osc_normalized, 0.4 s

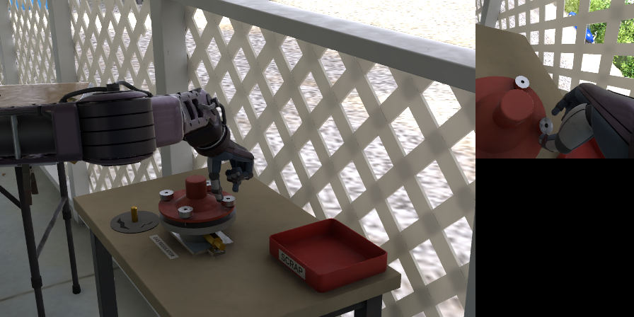R 535 -308 99, 0 0 -100, 100 10 0, 20, tips 12 17 104, 13 62 105, 5 36 62, -8 34 56, -18 33 50. Base. Camera -300 -1114 613, 68 64 -36, 67 -74 -3

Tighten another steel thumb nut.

[0.003, -0.002, -0.049, 0.003, 0.008, 0.001, 0.53, 0.001, 0.018, -0.002, -0.002, -0.016, 0.000, 0.000, 0.000, 0.000, 0.000, 0.000, 0.000, 0.000, 0.000, 0.000, 0.000, 0.000, 0.000]
